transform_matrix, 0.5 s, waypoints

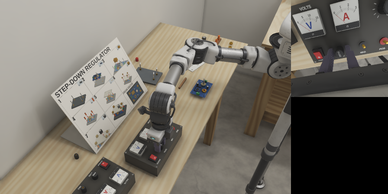R 424 568 81, 0 1 -100, 19 -98 -1, 28. Base. Camera 43 1054 930, 48 -53 -70, -76 -65 -4
matrix: 0.981 0.195 0.001 0.424 0.195 -0.981 0.008 0.568 0.003 -0.007 -1.000 0.081; gripper: 0.028
base: 0.000 0.000 0.000

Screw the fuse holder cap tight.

matrix: 0.607 0.795 0.005 0.424 0.795 -0.607 0.012 0.569 0.012 -0.003 -1.000 0.082; gripper: 0.000
